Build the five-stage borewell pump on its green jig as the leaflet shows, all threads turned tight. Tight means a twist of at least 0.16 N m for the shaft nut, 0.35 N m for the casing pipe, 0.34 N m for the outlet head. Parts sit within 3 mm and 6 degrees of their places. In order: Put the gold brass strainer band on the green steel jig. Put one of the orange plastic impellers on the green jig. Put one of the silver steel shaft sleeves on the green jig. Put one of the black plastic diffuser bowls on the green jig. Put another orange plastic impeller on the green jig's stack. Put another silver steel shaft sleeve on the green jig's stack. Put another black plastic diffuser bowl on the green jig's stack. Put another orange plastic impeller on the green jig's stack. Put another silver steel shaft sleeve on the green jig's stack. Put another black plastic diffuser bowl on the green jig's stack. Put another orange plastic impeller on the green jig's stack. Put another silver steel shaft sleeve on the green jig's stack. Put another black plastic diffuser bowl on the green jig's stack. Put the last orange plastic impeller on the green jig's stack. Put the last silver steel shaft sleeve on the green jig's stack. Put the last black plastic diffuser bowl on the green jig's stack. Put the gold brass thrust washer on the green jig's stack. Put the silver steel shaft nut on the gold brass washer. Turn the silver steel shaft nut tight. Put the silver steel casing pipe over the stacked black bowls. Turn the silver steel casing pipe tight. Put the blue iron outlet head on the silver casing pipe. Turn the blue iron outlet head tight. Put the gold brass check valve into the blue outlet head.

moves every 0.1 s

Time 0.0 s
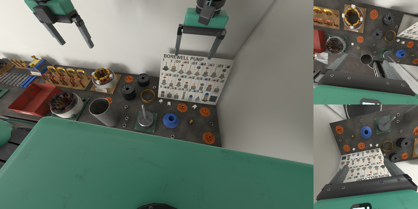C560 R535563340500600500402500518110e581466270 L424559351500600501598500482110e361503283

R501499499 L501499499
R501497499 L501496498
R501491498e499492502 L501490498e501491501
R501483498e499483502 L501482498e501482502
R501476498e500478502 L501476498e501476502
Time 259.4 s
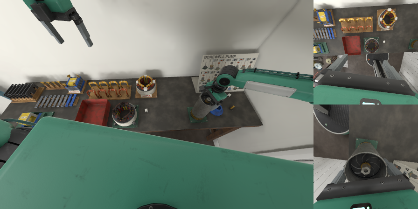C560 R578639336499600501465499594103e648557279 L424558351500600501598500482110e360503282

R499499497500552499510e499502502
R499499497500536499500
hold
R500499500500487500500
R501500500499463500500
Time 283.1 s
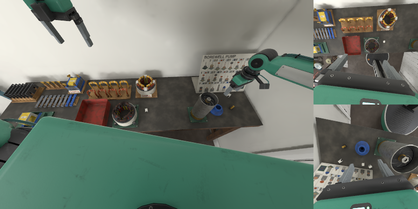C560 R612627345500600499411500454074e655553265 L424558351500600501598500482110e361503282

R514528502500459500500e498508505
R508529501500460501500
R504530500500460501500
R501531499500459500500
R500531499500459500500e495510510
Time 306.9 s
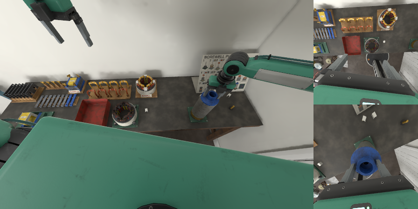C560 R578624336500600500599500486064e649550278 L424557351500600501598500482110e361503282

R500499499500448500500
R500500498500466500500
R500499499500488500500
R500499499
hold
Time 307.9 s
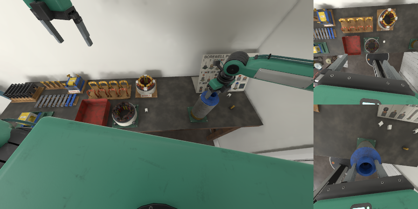C560 R578624336500600500594500535053e648550278 L424557351500600501598500482110e361502282

R500499498500523500500
R500499498500543500500e499498501
R499499498501553500500
R499499498501555500500
R499499498500555500500
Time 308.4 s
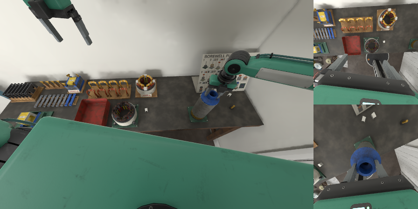C560 R578623336500600500594500466053e648549277 L424556351500600501598500482110e361502282

R499499498500556500500e499499502
R499499498500555499500
R498499498500555499500
R498499498500555500500
R498499499500555500500e499501502
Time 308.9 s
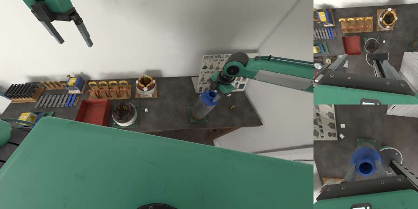C560 R579625336500600500520500402053e649551277 L424558351500600501598500482110e361503282

R498499499500555500500
R498499499500555500500
R498499499500556500500e499501502
R498499500500556500500
R498499500500555500500
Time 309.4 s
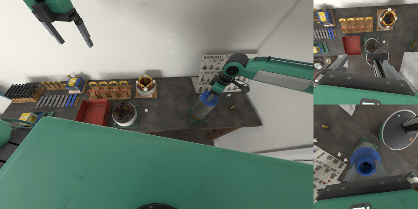C560 R579625336500600500428500431053e649552277 L424558351500600501598500482110e361503282

R498499500500555500500e499501502 Le503499502
R498499500501555499500
R499499500501555499500
R499499500501555499500e499500502
R499499500501556499500 Le501501502
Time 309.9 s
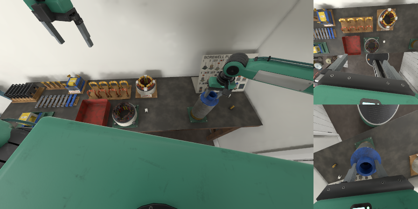C560 R578625336499600500403499523053e649553277 L424558351500600501598500482110e361503282

R499499500500555499500e498500503
R500499500500555499500
R500499500500555499500
R500499500500555499500e498500503
R500499500500556499500
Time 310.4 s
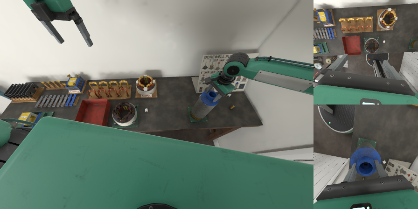C560 R578625336499600500467499595053e649553277 L424558351500600501598500482110e361503282

R500499500499552499511
R500499499499533499500
R500499499499513499500
R500499499500502500500
R500499499500496500500
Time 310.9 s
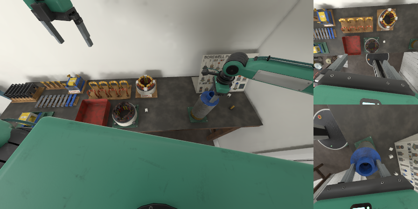C560 R578625336500600500517500599064e649554277 L424558351500600501598500482110e361503282

R501499498500478500500e499498501
R500499498500460500500
R500499499500450501500e500499501
R500499499500448501500
R501500499500448500500e499497501
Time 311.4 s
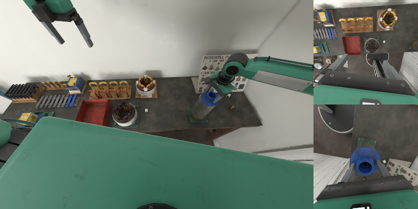C560 R578626336500600500451500587064e649554277 L424559351500600501598500482110e361503282

R501501498500448500500
R500498499500448500500
R500498499500448500500e499498502
R500500499500448500500
R500500499499448501500
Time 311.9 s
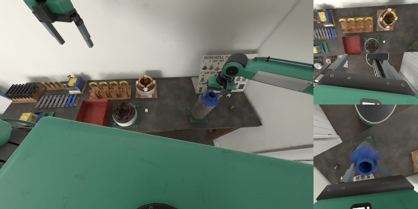C560 R578626336500600500401500511064e649553277 L424559351500600501598500482110e361503282

R500500499499448501500e499499502 Le502500502
R500499499500448500500
R500499499500448500500
R500499499500447501500e499499501
R500499499500447501500
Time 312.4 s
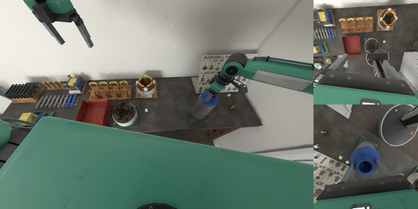C560 R578625336500600499433499426064e649552278 L424558351500600501598500482110e361503282

R501499499500447500500
R501499499500448500500e499498502
R500500498500448501500
R500499499500448501500
R500500499500448500500e500497501
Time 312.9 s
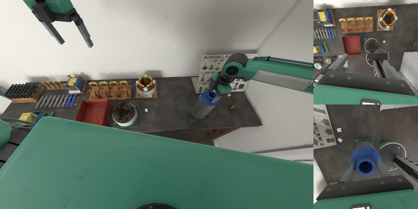C560 R578625336500600499522499403064e649552278 L424558351500600501598500482110e361503282

R500499499500448500500
R500499499500451500500
R500499499500469501500
hold
hold
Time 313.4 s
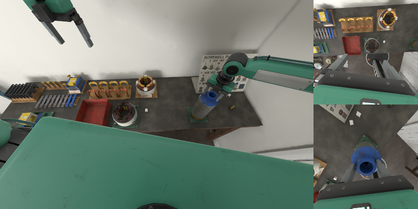C560 R578625336500600500577500436064e649551278 L424558351500600501598500482110e361503282

hold
R501499498500500500478
hold
hold
hold
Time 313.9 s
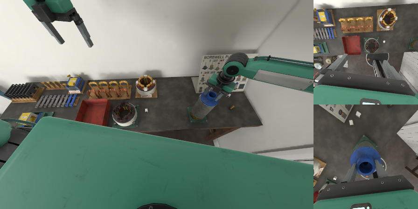C560 R579625336500600499577500436054e649551277 L424558351500600501598500482110e361503282

R500499499501512499500
R500499499501533499500e498499502
R500499499500549500500
R500499499500554500500
R500499499500554500500e499500502
